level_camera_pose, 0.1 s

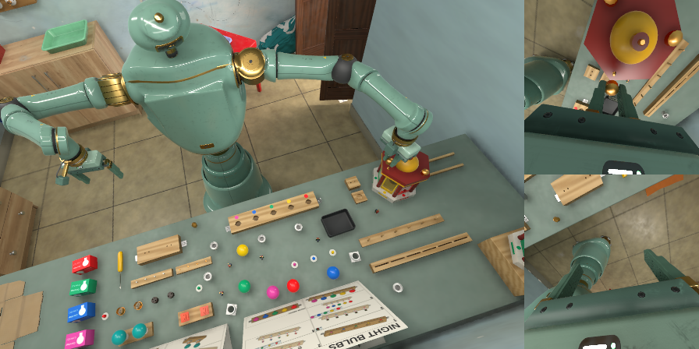R -633 733 455, 0 100 1, -99 1 -11, 110. L 352 821 509, -1 100 0, 50 1 -86, 22. Base. Camera 1042, -10 86 50, 99 11 0
R342683364500600501401501489110 L588705377499600500550501414022 B500500500

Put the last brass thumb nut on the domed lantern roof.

L590711378501600500552500415000
